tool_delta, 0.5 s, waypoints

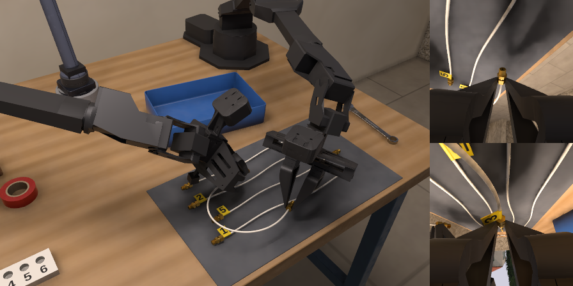R 57 502 534, 65 67 36, -49 0 87, 9. L 135 512 461, -28 88 -39, 85 4 -52, 10. Camera 1363, 1 64 77, 100 -1 0

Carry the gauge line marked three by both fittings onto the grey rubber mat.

R506498506500500501496 L499500506499499500496
